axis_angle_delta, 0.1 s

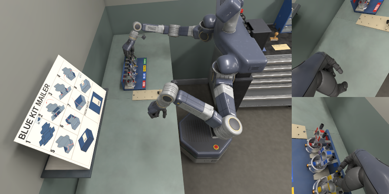R 648 -254 158, 2 2 -100, 70 71 3, 7, tips 16 31 125, 16 63 126, 7 44 74, -10 41 66, -22 40 60. L 419 372 241, -24 11 -96, -88 40 26, 12, tips 15 -27 124, 15 -65 125, 7 -43 74, -10 -40 66, -22 -39 60. Base. Camera 408 928 1074, 9 -64 -77, -100 -3 -9

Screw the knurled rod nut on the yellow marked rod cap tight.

right position: 0.0 0.0 0.0; gripper: 0.3; thumb: -1.2 0.4 0.0; index: 1.1 -0.4 0.0; middle: 0.0 0.0 -0.1; ring: 0.0 0.0 -0.1; little: 0.0 0.0 0.0
left position: 0.0 0.0 0.0; gripper: 1.2; thumb: 0.0 0.0 0.0; index: -0.1 0.0 0.0; middle: 0.0 0.0 0.0; ring: 0.0 0.0 0.0; little: 0.0 0.0 0.0
base: 0.0 0.0 0.0
